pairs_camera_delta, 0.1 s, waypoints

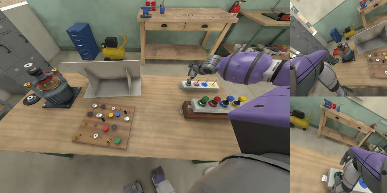R 297 -126 671, -16 55 82, 30 -77 57, 24, tips 16 19 107, 16 74 108, 6 44 74, -10 40 66. L -456 76 115, 0 60 80, 41 73 -55, 96, tips 15 12 123, 21 -106 124, 4 -106 125, -12 -107 122. Base. Head -24 53. Camera 567, 0 -60 -80

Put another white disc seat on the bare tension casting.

R: position x=-47 y=+21 z=-13 rotation rx=-0.4 ry=+0.2 rz=-0.1 grip=+1 thumb thumb_x=+0 thumb_y=+0 thumb_z=+0 index index_x=+0 index_y=-1 index_z=+0 middle middle_x=+0 middle_y=+0 middle_z=-1 ring ring_x=+0 ring_y=+0 ring_z=+0 | L: position x=+1 y=+1 z=+0 rotation rx=-0.1 ry=+0.0 rz=+0.1 | base forward=+0 left=+0 turn_left=+0.0 | head pan=-0.1 tilt=+0.0
